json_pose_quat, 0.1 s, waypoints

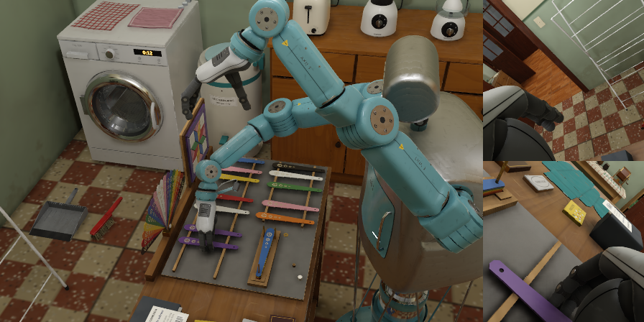R 583 -141 25, -1 4 -100, 33 94 3, 19, tips 15 31 124, 24 64 125, 7 65 125. L 534 51 636, 0 0 -100, -100 0 0, 96, tips 15 12 123, 21 -106 124, 4 -106 125. Base. Camera 574 944 1225, -7 -77 -63, -99 12 -4
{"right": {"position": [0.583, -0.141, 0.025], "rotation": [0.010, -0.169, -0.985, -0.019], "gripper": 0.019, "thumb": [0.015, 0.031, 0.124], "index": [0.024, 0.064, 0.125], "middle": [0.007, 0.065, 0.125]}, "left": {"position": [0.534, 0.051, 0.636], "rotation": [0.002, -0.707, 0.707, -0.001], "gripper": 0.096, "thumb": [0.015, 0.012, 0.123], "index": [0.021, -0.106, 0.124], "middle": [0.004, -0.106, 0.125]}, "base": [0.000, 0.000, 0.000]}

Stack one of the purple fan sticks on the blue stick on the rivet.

{"right": {"position": [0.577, -0.138, 0.082], "rotation": [0.003, -0.278, -0.960, -0.015], "gripper": 0.004, "thumb": [0.016, 0.035, 0.123], "index": [0.023, 0.060, 0.125], "middle": [0.007, 0.061, 0.124]}, "left": {"rotation": [0.000, -0.707, 0.707, 0.000]}}
